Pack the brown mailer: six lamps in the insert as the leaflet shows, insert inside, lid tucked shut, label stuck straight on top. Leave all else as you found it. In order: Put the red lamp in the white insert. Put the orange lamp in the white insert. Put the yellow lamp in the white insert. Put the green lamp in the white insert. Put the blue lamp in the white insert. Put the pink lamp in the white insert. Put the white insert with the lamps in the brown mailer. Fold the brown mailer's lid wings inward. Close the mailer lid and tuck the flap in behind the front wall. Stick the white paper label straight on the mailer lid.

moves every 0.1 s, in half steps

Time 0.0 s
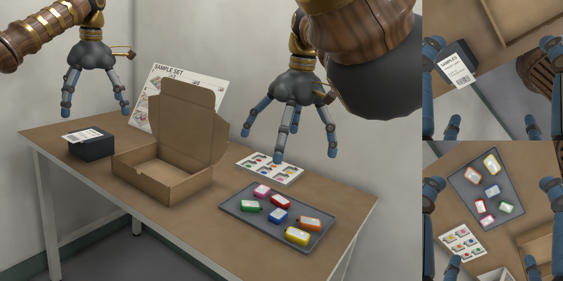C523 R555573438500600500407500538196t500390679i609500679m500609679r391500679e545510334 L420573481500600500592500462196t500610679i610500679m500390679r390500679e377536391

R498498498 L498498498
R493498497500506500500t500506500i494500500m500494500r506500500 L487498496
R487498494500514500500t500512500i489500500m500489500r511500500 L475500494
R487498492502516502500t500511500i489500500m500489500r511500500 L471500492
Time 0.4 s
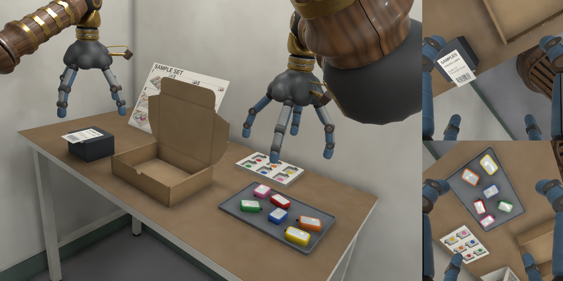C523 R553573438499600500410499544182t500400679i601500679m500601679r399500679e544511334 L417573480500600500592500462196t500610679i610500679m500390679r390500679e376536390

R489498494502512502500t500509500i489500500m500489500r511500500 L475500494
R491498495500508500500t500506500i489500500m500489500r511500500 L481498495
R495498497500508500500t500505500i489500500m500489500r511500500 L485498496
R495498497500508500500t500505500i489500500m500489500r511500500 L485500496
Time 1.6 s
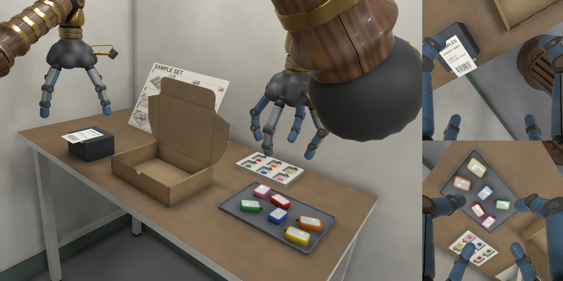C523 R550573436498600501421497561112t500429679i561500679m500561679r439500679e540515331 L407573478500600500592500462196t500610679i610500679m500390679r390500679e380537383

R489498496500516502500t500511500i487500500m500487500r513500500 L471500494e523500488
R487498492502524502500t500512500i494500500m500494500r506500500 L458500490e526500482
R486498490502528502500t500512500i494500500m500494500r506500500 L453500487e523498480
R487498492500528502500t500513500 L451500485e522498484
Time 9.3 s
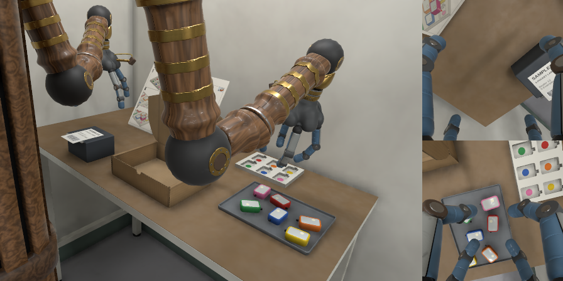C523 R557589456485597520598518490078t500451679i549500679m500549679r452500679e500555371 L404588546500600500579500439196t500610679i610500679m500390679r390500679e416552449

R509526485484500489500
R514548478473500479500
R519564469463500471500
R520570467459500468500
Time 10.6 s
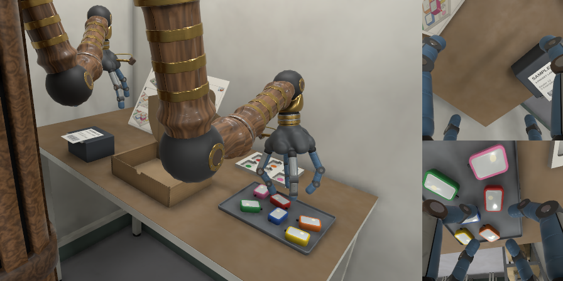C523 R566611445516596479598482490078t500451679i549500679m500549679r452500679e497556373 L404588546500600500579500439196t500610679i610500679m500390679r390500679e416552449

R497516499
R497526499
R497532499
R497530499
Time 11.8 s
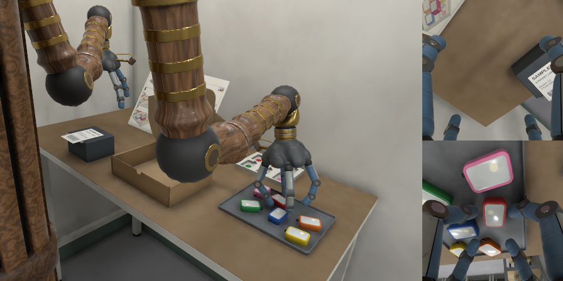C523 R565621445516596479598482490073t500455679i547500679m500547679r454500679e496556373 L404588546500600500579500439196t500610679i610500679m500390679r390500679e416552449

Rt500502499i496500499m500496499r504500499
R499500498t500506498i492500497m500492497r509500497
Rt500509497i488500496m500488496r513500496
R499496498
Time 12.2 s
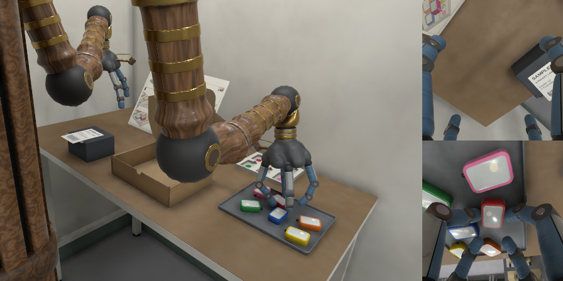C523 R565621445516596479598482490054t500463677i537501677m500536676r465500676e496556373 L404588546500600500579500439196t500610679i610500679m500390679r390500679e416552449

R499484498m500493498r507500498
R499472498t500506498i491495497m500496499r503500499
R499468498t500506498i491493497r502500499
R499470498r502500500
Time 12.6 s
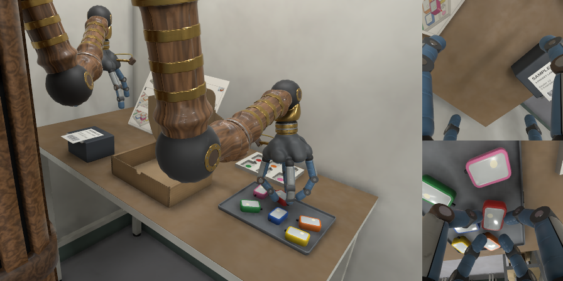C523 R565616445516597479598482490044t500464678i535504677m500528674r472500675e496556373 L405588546500600500579500439196t500610679i610500679m500390679r390500679e416552449

R499482498
hold
R499498498i492492497
hold
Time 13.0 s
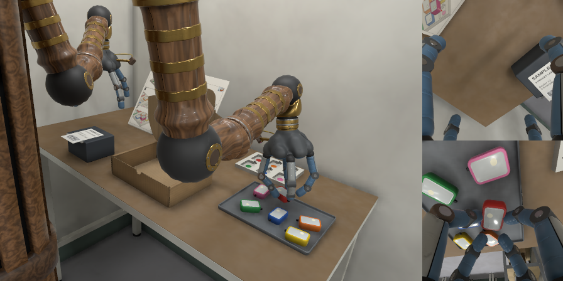C523 R565614445516596479598482490043t500464678i535504677m500527674r474500675e496556374 L405588546500600500579500439196t500610679i610500679m500390679r390500679e416552449

R498498501500498500500t500505498i494492498m500502501r498500500
R499494512501494502500r498500501e522496499
R496490526502486504500r498500501e534494502
R494486546502472505500e545490508
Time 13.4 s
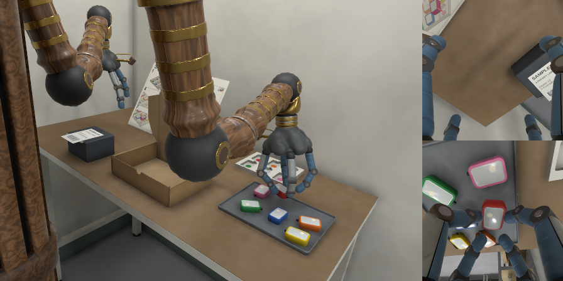C523 R565613449516597480598483495045t500464678i536503678m500529675r472500675e499555374 L404588546500600500579500439196t500610679i610500679m500390679r390500679e416552449

R492482565503458507500
R492484571503448507500
R493488573504442509500
R491492574504440509500
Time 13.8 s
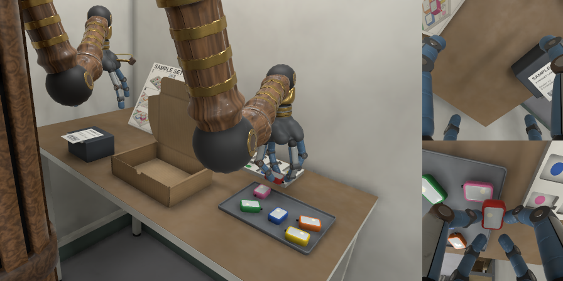C523 R563610466516598489592489537045t500464678i536503678m500529675r472500676e511552377 L405588546500600500579500439196t500610679i610500679m500390679r390500679e416552449

R491494574505440506500
R491496574504440505500e554476524
R491496574504440505500e556474527
R492498576505440502500e551474530
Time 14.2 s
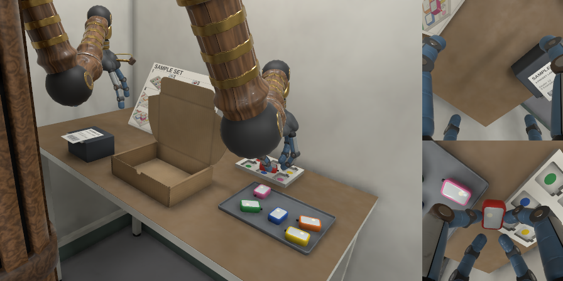C523 R561610483516599498567491574045t500464678i536503678m500529675r472500676e522547383 L404588546500600500579500439196t500610679i610500679m500390679r390500679e416552449

R490498577505440502500e545472532
R491498574504440500500e544470535
R491498574505440498500e540468537
R490498577507440497500
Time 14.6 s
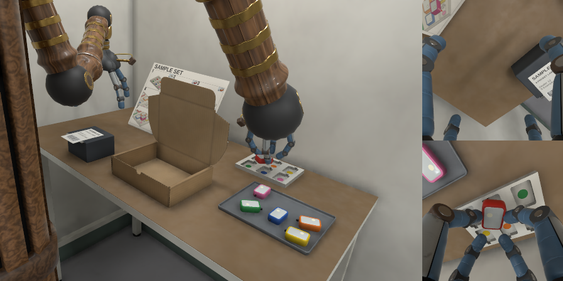C523 R560610501516598507527489596046t500464678i536503678m500529675r472500676e532541391 L405588546500600500579500439196t500610679i610500679m500390679r390500679e416552449

R490500577506440495500
R491504574504442494500
R492506571504446494500
R493510567505456496500
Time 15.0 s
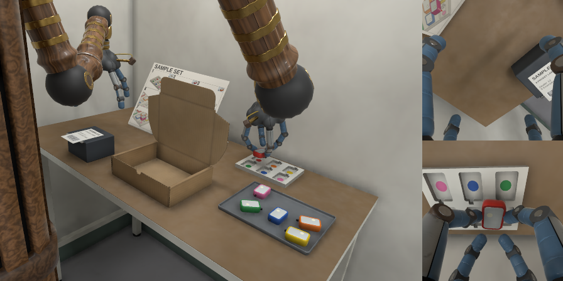C523 R558612518516598515485487598046t500464678i536503678m500529675r472500676e538533402 L405588546500600500579500439196t500610679i610500679m500390679r390500679e416552449

R493512558505470496500
R495508542505484498500
R496504526
R496500511503498501500
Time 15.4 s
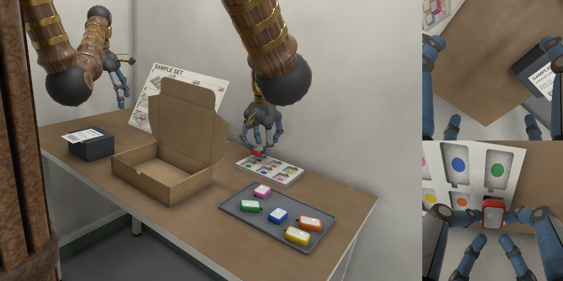C523 R557614526515597519475486596046t500464678i536503678m500529675r472500676e538529410 L404588546500600500579500439196t500610679i610500679m500390679r390500679e416552449

R498498501 L499498498
hold
hold
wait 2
R501502497
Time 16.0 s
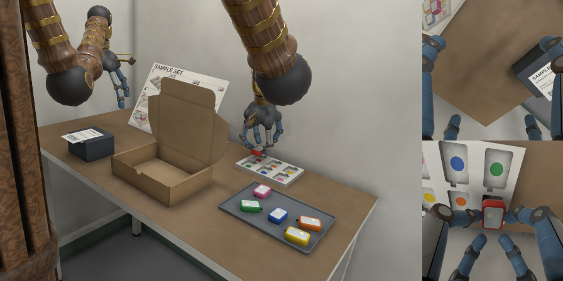C523 R557614526515597519474485596046t500464678i536503678m500529675r472500676e538529410 L404588546500600500579500439196t500610679i610500679m500390679r390500679e416552449

R504508498502502499500
R504514500502504499500
R504516500503504501500
R504512498503504501500
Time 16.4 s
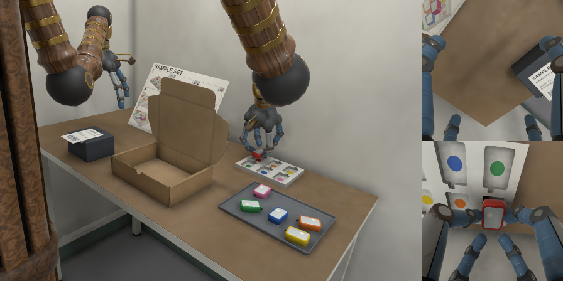C523 R558617527515597520476484596046t500464678i536503678m500529675r472500676e537529410 L404588546500600500579500439196t500610679i610500679m500390679r390500679e416552449

R504508498
R502506499502502499500
R499504498
R498506496
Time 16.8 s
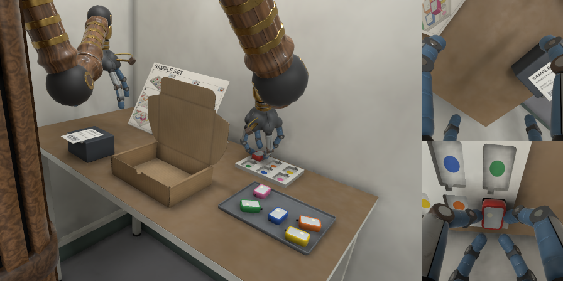C523 R558619527515597520478483596046t500464678i536503678m500529675r472500676e537530410 L404588546500600500579500439196t500610679i610500679m500390679r390500679e416552449

R499506498
R499506498
hold
R499502498i492493497
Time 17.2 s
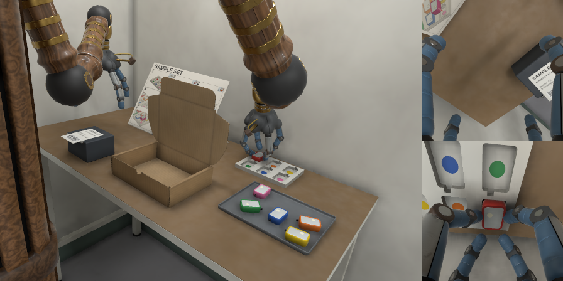C523 R558620527515597520478483596045t500464678i536503678m500529675r472500676e536530411 L404588546500600500579500439196t500610679i610500679m500390679r390500679e416552449

Ri491492497m500499500r501500500
Rt500506498r501500499
Ri491492496m500498499r502500499
Rt500504499i493496498m500499500r501500500
R502500499t500501499i498498499m500501500r499500500
R503500501t500499500i501500500r498500501
